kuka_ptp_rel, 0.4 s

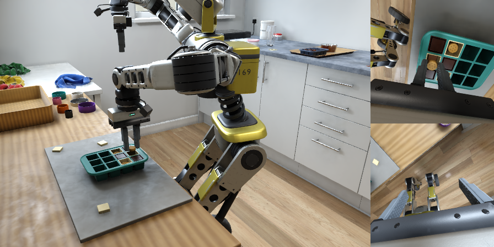R joints 140 48 -108 109 -53 98 -121, 353 -196 297, 0 0 -100, 0 -100 0, 110. L joints 113 65 -120 131 -88 77 -5, 329 243 68, 0 0 -100, 93 38 0, 22. Torso joints 339. Base. Camera 298 1092 480, -14 -91 -38, -99 16 -1

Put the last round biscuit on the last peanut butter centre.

R: PTP_REL {A1 0.00, A2 -0.06, A3 0.01, A4 -0.02, A5 0.02, A6 0.00, A7 0.03}
L: PTP_REL {A1 -0.53, A2 0.22, A3 -0.24, A4 -0.18, A5 -0.63, A6 -0.35, A7 -0.28}
L: GRIP(20.2)
